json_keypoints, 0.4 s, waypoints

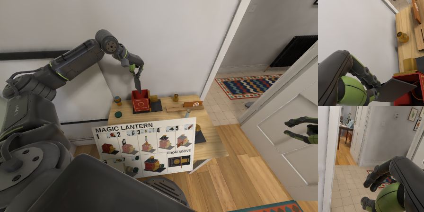R 467 -330 1064, 45 41 -79, 89 -14 43, 16, tips 15 31 124, 23 62 125, 7 63 126, -10 40 66, -22 39 60. L 540 353 1070, 11 17 -98, -84 54 0, 0, tips 15 -37 124, 23 -49 125, 6 -50 126, -10 -42 56, -22 -42 51. Base. Head 22 49. Camera 107 43 1410, 60 25 -76, 38 -92 0
{"right": {"points": [413.2, -378.7, 1159.6, 451.0, -327.1, 1056.5, 483.2, -332.1, 1072.1], "thumb": [15.4, 31.2, 124.0], "index": [23.5, 62.0, 125.2], "middle": [6.6, 62.7, 125.6], "ring": [-9.8, 40.1, 65.9], "little": [-21.7, 39.3, 59.8]}, "left": {"points": [526.8, 332.3, 1187.7, 531.8, 358.5, 1070.3, 548.6, 347.8, 1070.3], "thumb": [14.8, -37.2, 124.3], "index": [22.9, -49.5, 125.4], "middle": [6.0, -50.1, 125.7], "ring": [-10.4, -42.0, 56.0], "little": [-21.9, -41.8, 50.7]}, "base": [0.0, 0.0, 0.000], "head": [0.392, 0.848]}

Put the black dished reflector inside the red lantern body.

{"right": {"points": [414.3, -379.2, 1159.1, 452.0, -327.5, 1056.0, 484.5, -332.6, 1071.8], "thumb": [15.4, 31.4, 124.0], "index": [23.4, 62.0, 125.2], "middle": [6.6, 63.0, 125.7], "ring": [-9.9, 40.1, 65.4], "little": [-21.5, 39.4, 59.8]}, "left": {"points": [510.1, 372.0, 1165.1, 519.4, 397.0, 1047.7, 534.4, 383.0, 1047.7], "thumb": [17.4, -58.1, 116.4], "index": [20.6, -38.1, 120.7], "middle": [5.5, -40.4, 120.1], "ring": [-10.6, -42.2, 55.8], "little": [-21.3, -41.3, 51.5]}, "base": [0.1, -0.2, -0.001]}
